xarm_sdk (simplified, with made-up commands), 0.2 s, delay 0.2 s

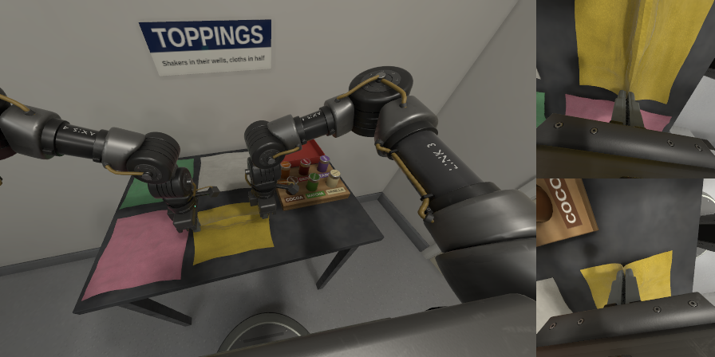R 461 -51 55, 0 0 -100, -100 -7 0, 3. L 447 170 53, 0 0 -100, -100 -7 0, 3. Base. Head -9 46. Camera 130 -12 569, 69 -10 -72, -15 -99 0
right.set_servo_cartesian([460.6, -50.5, 55.0, -179.8, 0.2, -85.9])
right.set_gripper_position(21)
left.set_servo_cartesian([446.7, 169.6, 53.0, -179.8, 0.2, -85.8])
left.set_gripper_position(19)
base.move(0.0, 0.0, 0.0)
head.move(-8.7, 45.9)

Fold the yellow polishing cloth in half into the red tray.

right.set_servo_cartesian([461.3, -50.9, 98.0, -179.9, 0.1, -85.9])
right.set_gripper_position(34)
left.set_servo_cartesian([447.1, 169.7, 96.9, -179.9, 0.2, -85.8])
left.set_gripper_position(0)
